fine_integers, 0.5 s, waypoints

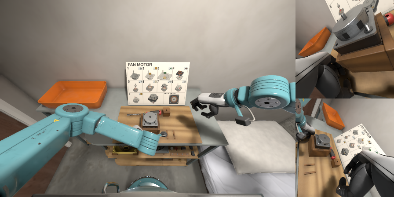R 401 -234 202, 0 0 -100, 76 64 0, 5, tips 17 32 107, 18 61 108, 7 43 74. L 358 50 17, -1 0 -100, -78 -62 0, 7, tips 18 -31 106, 18 -63 107, 6 -43 74. Base. Head 0 47. Camera 143 0 575, 68 0 -73, 0 -100 0
40052,-23414,20195,13243,28462,18,483,1742,3241,10654,1789,6122,10806,669,4326,7393,35753,5018,1711,28264,-13697,-86,739,1751,-3063,10604,1777,-6289,10748,622,-4314,7407,0,0,0,-3,8228

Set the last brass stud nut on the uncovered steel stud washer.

40059,-23341,20180,13241,28462,20,412,1746,3285,10681,1783,6111,10796,666,4335,7414,35753,5018,711,28244,-13710,-61,735,1730,-3012,10605,1743,-6301,10747,617,-4316,7442,-5,1,-1,19,8241
